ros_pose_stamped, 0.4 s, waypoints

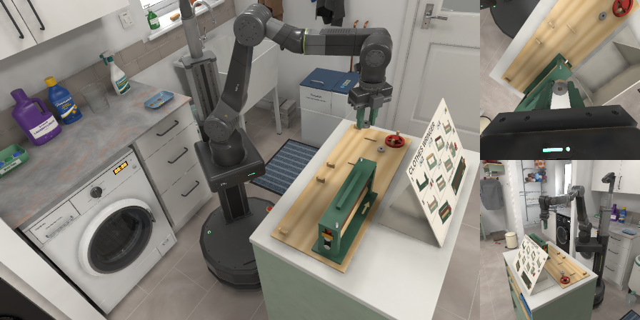R 470 372 328, -1 0 -100, 11 99 0, 29. Base. Camera 1128 -175 937, -74 15 -66, 33 93 -15
pose: {position: {x: 0.4697, y: 0.3721, z: 0.3276}, orientation: {x: -0.056, y: -0.998, z: 0.002, w: 0.003}}
gripper: {position: 0.0289}
base: {forward: 0.0000, left: 0.0000, turn_left: 0.000}

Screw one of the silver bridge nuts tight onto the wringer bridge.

pose: {position: {x: 0.4700, y: 0.3721, z: 0.2460}, orientation: {x: 0.010, y: -1.000, z: 0.001, w: 0.003}}
gripper: {position: 0.0000}
